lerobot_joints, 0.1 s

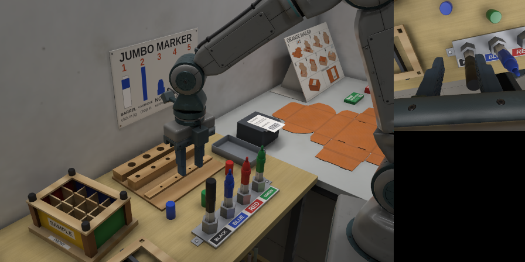R joints 14 18 24 112 -10 52 40, 498 49 174, 0 0 -100, -42 -91 0, 40. Torso joints 512. Camera 204 667 652, 36 -79 -49, -91 -41 0
{"j1.pos": 14.0, "j2.pos": 18.1, "j3.pos": 24.3, "j4.pos": 112.1, "j5.pos": -9.5, "j6.pos": 51.8, "j7.pos": 39.7, "grip.pos": 36, "t1.pos": 512.0}

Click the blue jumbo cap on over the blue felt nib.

{"j1.pos": 11.0, "j2.pos": 26.2, "j3.pos": 21.1, "j4.pos": 107.9, "j5.pos": -12.4, "j6.pos": 48.3, "j7.pos": 46.2, "grip.pos": 36, "t1.pos": 512.0}
